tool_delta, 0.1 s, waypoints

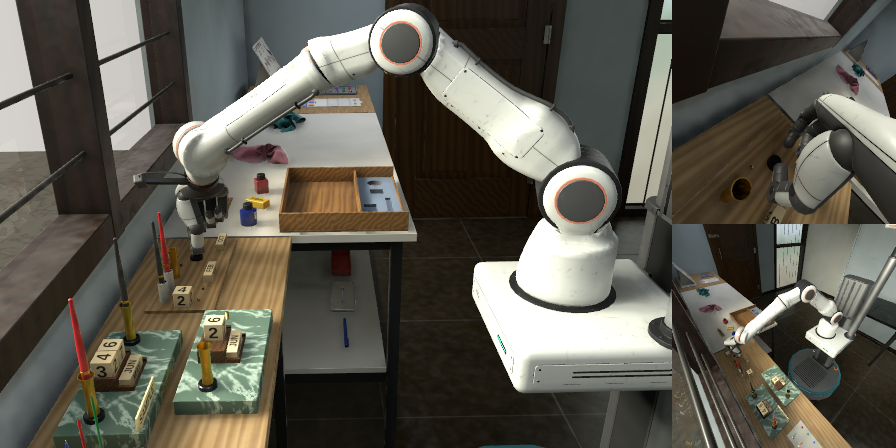R -306 556 1195, -1 100 2, -29 -3 96, 15, tips 25 41 154, 25 93 156, 9 62 105, -14 57 94, -30 55 85. Base. Camera 592, 0 39 92, 100 1 0

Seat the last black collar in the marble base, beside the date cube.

R499498511499501500499t500499500i500500500m500500500r500500500l500500500 B500500500
